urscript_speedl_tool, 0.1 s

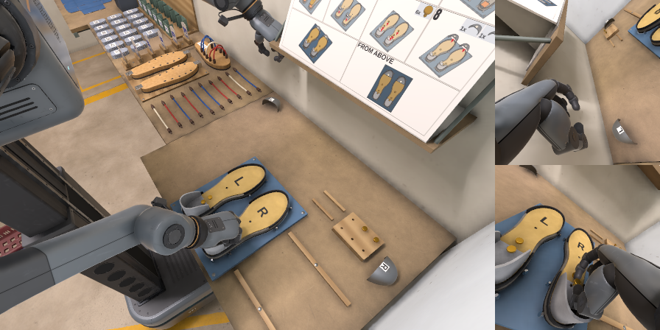R -94 631 255, 0 100 0, 89 0 46, 1, tips 17 33 107, 25 57 109, 6 44 68, -13 42 61. L 54 472 796, 15 98 15, -80 3 60, 12, tips 17 -26 107, 26 -66 109, 6 -44 75, -13 -40 66. Base. Camera 1529, -5 79 60, 100 6 0

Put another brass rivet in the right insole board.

speedl(in_tool([0.003, -0.002, 0.020, 0.00, 0.00, 0.00]), a=5) # right
rq_move(255) # right
set_thumb([0.000, 0.000, 0.000]) # right
set_index([0.000, 0.000, 0.000]) # right
set_middle([0.000, 0.000, 0.000]) # right
set_ring([0.000, 0.000, 0.000]) # right
speedl(in_tool([0.000, 0.000, 0.000, 0.00, 0.00, 0.00]), a=5) # left
rq_move(222) # left
set_thumb([0.000, 0.000, 0.000]) # left
set_index([0.000, 0.000, 0.000]) # left
set_middle([0.000, 0.000, 0.000]) # left
set_ring([0.000, 0.000, 0.000]) # left
set_base([0.000, 0.000, 0.00])
